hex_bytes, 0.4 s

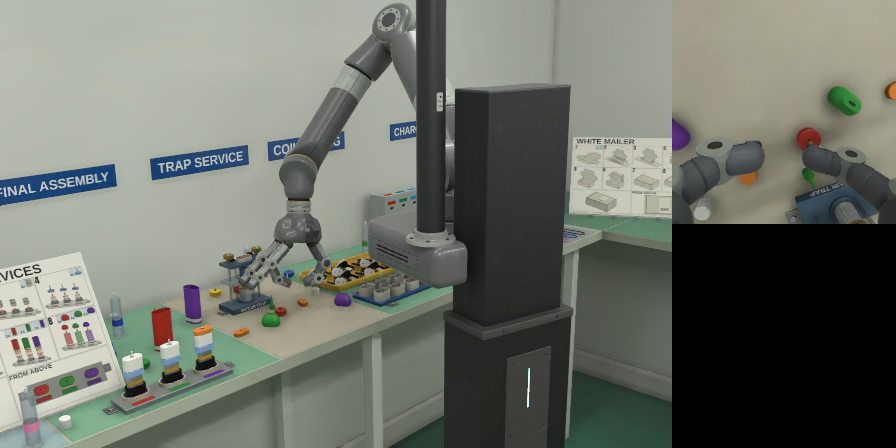R -110 559 1629, -5 98 -17, -91 -12 -40, 30, tips 0 -28 157, 30 124 157, 0 25 160, -30 125 157. Base. Camera 1434, -1 24 97, 100 3 0

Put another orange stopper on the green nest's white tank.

5306568FA83E858507CD7800800800800800800800800800800800800800800800
